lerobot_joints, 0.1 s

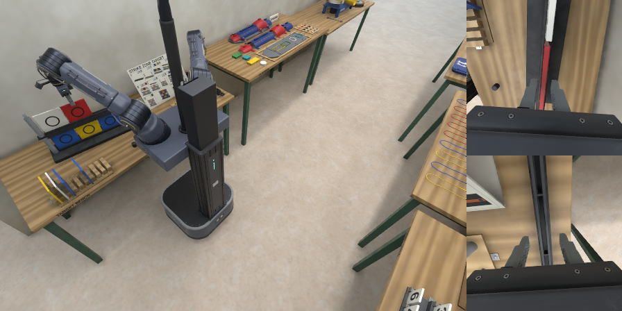R joints 34 65 -23 46 7 57 -44, 503 -595 816, 0 0 -100, -1 -100 0, 50. L joints 14 42 8 70 -27 68 83, 572 323 1015, 0 0 -100, 99 -16 0, 22. Torso joints 587. Base. Camera -808 525 1825, 42 -49 -76, -75 -66 2
{"right_j1.pos": 33.8, "right_j2.pos": 65.5, "right_j3.pos": -23.3, "right_j4.pos": 45.9, "right_j5.pos": 7.1, "right_j6.pos": 56.8, "right_j7.pos": -44.2, "right_grip.pos": 46, "left_j1.pos": 13.6, "left_j2.pos": 42.0, "left_j3.pos": 8.0, "left_j4.pos": 69.8, "left_j5.pos": -27.2, "left_j6.pos": 68.0, "left_j7.pos": 83.2, "left_grip.pos": 20, "t1.pos": 586.7, "forward.pos": 0.0, "left.pos": 0.0, "turn_left.pos": 0.0}

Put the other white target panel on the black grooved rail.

{"right_j1.pos": 33.8, "right_j2.pos": 65.4, "right_j3.pos": -23.3, "right_j4.pos": 46.0, "right_j5.pos": 7.1, "right_j6.pos": 56.7, "right_j7.pos": -44.2, "right_grip.pos": 46, "left_j1.pos": 14.2, "left_j2.pos": 38.2, "left_j3.pos": 8.8, "left_j4.pos": 69.6, "left_j5.pos": -26.6, "left_j6.pos": 71.6, "left_j7.pos": 78.6, "left_grip.pos": 20, "t1.pos": 586.7, "forward.pos": 0.0, "left.pos": 0.0, "turn_left.pos": 0.0}
